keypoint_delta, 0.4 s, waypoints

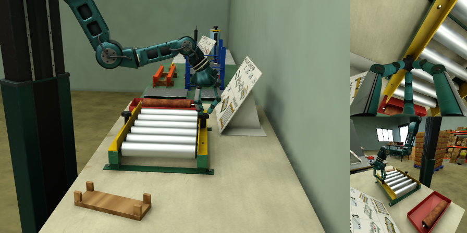R 110 399 1267, 0 100 0, -100 0 9, 22, tips 0 -19 153, 17 10 153, -16 9 152. Base. Camera 551, 0 32 95, 100 -1 0

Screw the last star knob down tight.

R500509500492501476502500524t500500500i500500500m500500499 B500500500
